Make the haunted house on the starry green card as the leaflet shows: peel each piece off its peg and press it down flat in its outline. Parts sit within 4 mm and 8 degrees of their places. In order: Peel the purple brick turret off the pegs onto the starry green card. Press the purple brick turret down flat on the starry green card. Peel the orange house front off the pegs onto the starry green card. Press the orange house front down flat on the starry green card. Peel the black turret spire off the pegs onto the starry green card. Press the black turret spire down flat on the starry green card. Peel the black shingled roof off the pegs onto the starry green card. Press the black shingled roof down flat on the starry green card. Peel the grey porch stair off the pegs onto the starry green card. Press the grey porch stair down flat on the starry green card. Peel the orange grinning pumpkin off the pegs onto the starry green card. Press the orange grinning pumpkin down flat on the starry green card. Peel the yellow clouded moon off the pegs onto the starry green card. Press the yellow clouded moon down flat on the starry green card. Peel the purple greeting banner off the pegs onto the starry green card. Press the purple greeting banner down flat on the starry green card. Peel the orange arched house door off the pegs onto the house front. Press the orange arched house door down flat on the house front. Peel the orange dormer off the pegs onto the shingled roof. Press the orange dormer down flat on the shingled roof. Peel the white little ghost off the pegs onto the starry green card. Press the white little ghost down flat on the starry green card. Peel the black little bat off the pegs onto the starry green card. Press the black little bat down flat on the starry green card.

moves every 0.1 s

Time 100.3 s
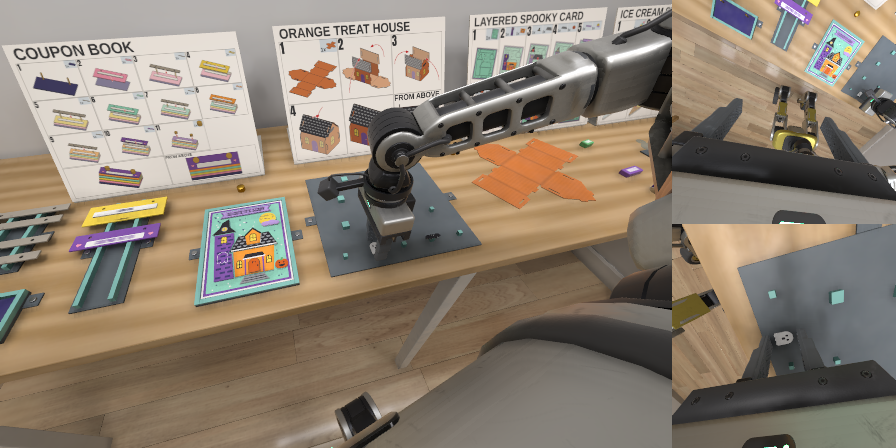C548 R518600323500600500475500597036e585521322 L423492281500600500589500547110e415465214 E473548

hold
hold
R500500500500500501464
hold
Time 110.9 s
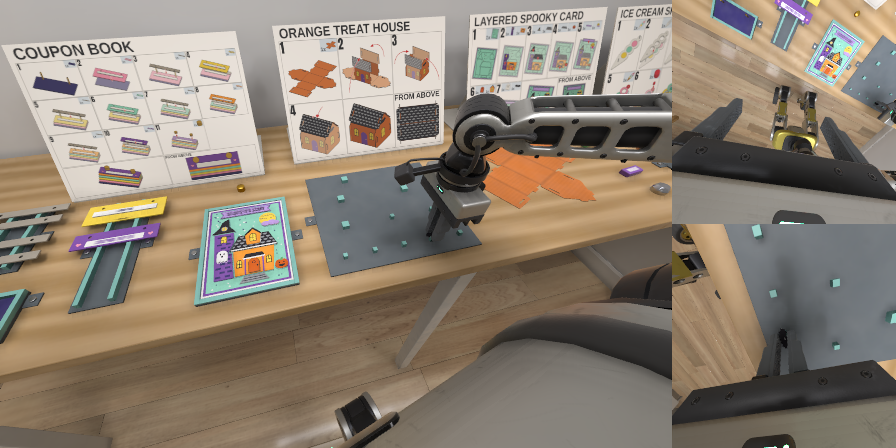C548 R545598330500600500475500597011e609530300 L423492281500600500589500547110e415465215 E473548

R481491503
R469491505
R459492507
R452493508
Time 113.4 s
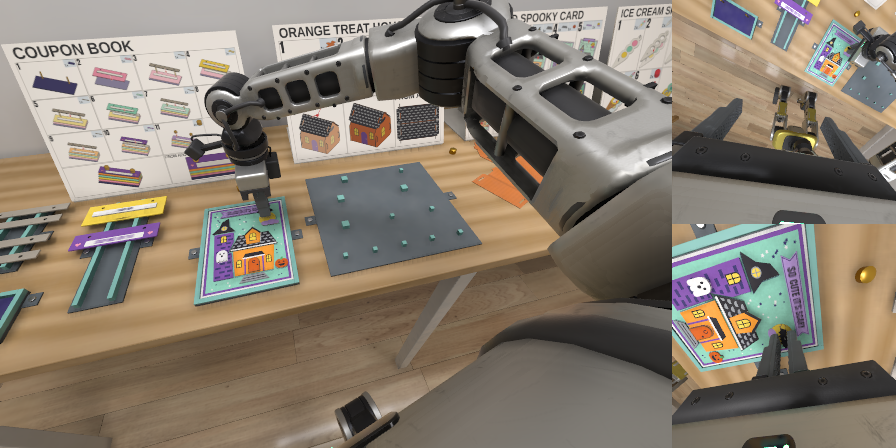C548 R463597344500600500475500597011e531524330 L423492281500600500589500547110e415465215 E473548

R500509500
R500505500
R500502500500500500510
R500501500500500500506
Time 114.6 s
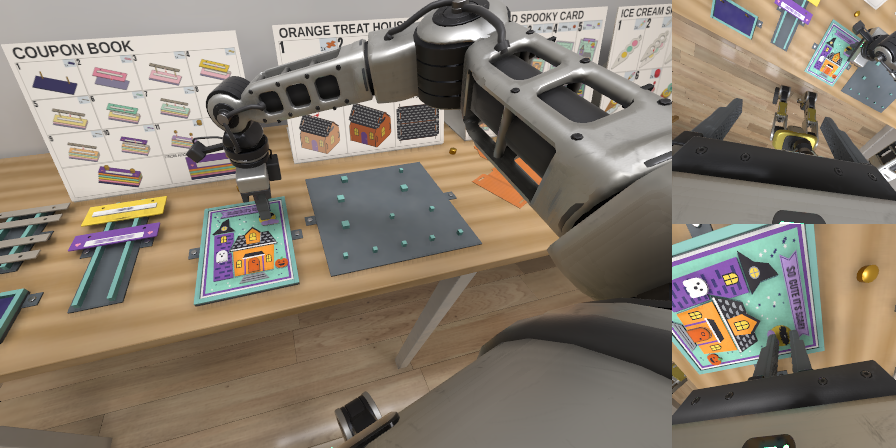C548 R463598344500600500476500597017e531524330 L423492281500600500589500547110e415465215 E473548

R500499500500500500483
hold
hold
hold
R500501500
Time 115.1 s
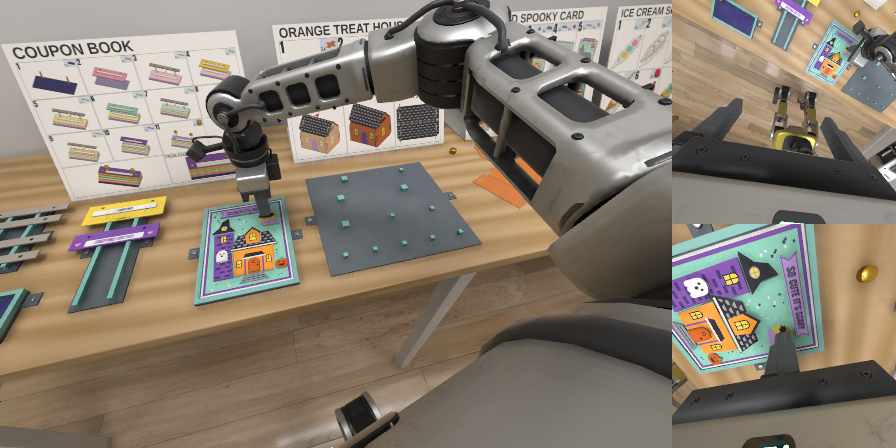C548 R463598344500600500476500597000e531524330 L423492281500600500589500547110e415465215 E473548

R500504500
R500506500
R500506500
R500505500
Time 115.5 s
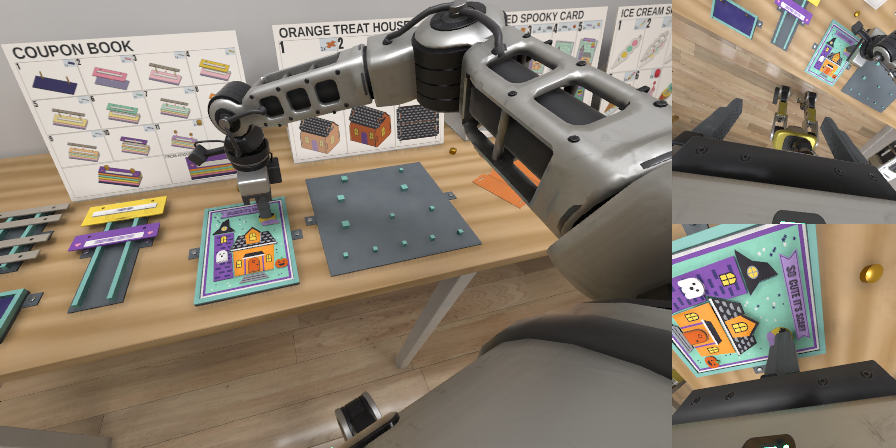C548 R463600344500600500476500597000e531525330 L423492281500600500589500547110e415465215 E473548

hold
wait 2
R500499500
R500493499
R499484498
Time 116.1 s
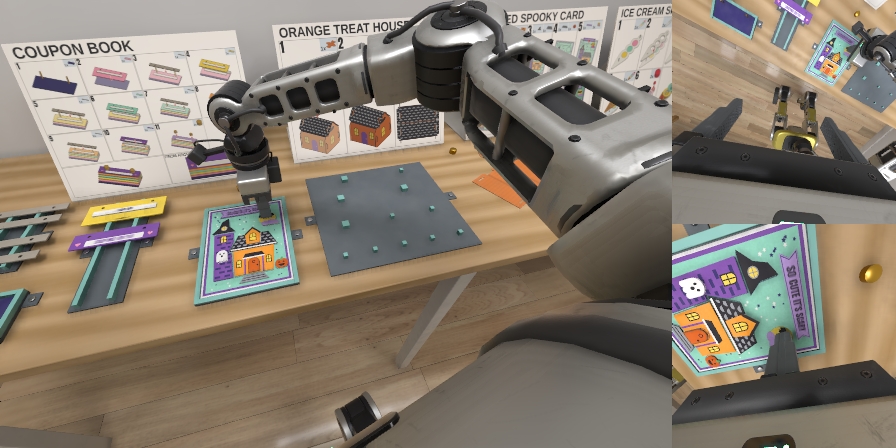C548 R463599344500600500476500597000e531524330 L423492281500600500589500547110e415465214 E473548

R499477495500500500540
R498469489500500500540
R497463482500500500540
R495464477500500500540e500477496
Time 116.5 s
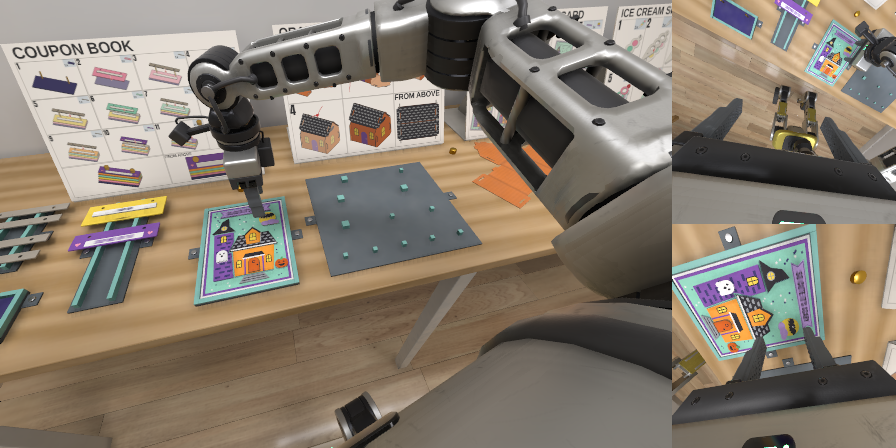C548 R462586339500600500476500597055e533518330 L423492281500600500589500547110e415465215 E473548

R495471474500500500540e498479495
R495483477500500500529
R496493483
R498498491
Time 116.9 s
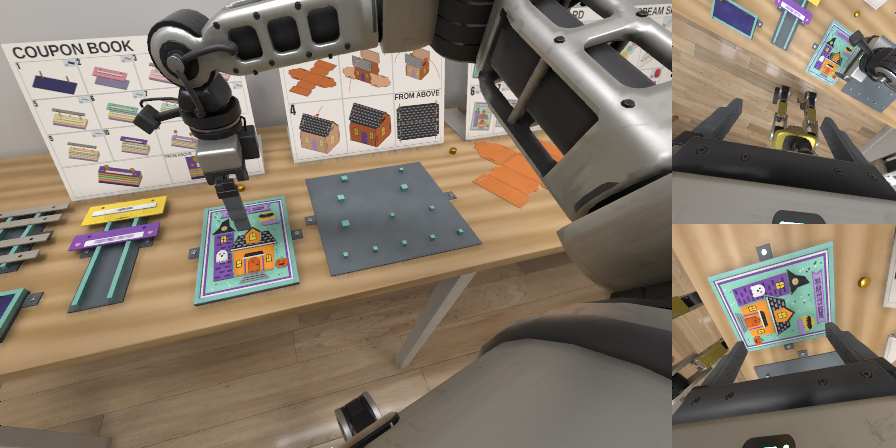C548 R460578330500600501476499597110e532511328 L423492281500600500589500547110e415465215 E473548

hold
hold
R500501500
hold
hold
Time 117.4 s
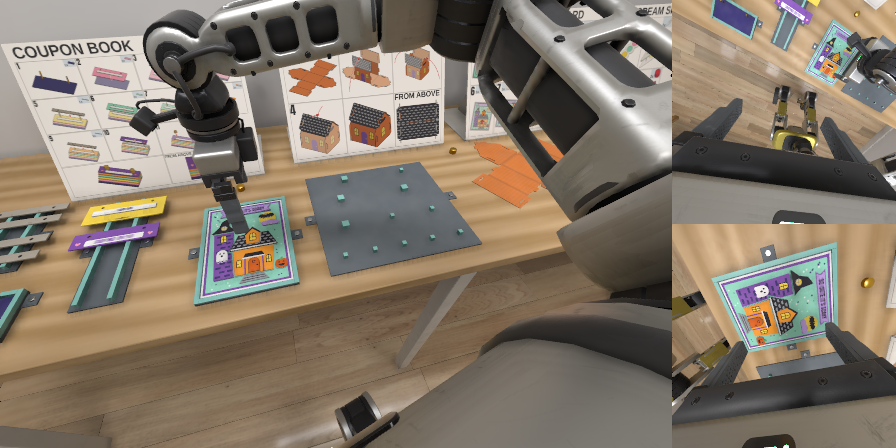C548 R460578329500600500476500597110e532511328 L423492281500600500589500547110e415465215 E473548

hold
hold
hold
hold
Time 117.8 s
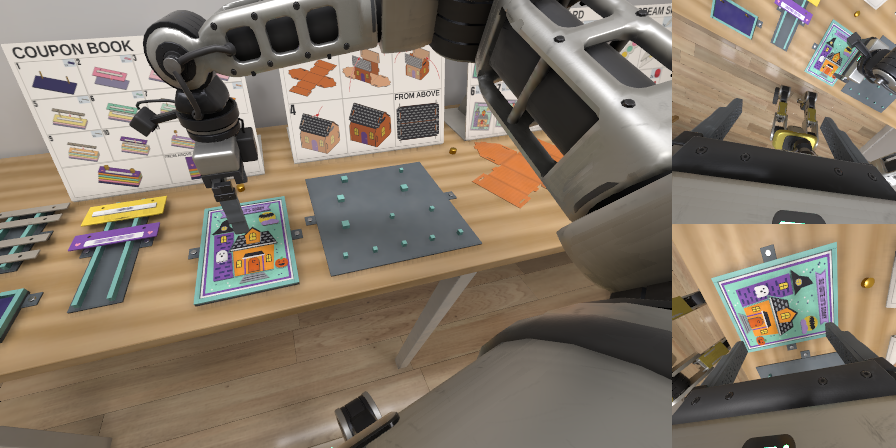C548 R460578329500600500476500597110e532511328 L423492281500600500589500547110e415465215 E473548

hold
hold
hold
hold
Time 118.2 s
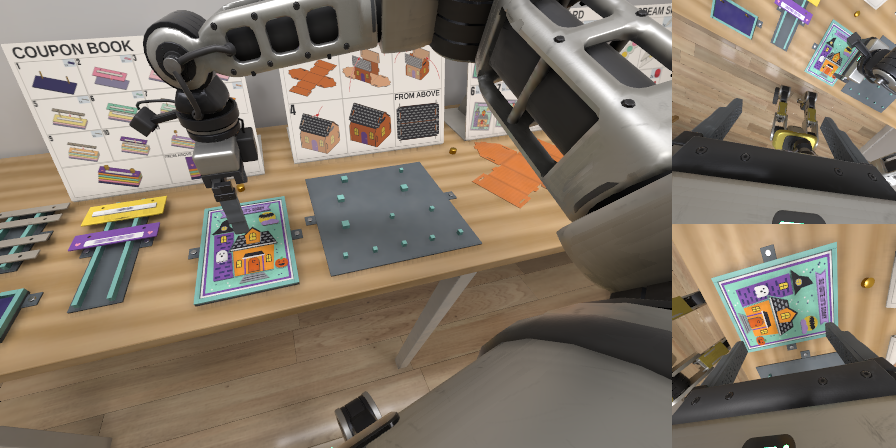C548 R460578329500600500476500597110e532511328 L423492281500600500589500547110e415465215 E473548

done
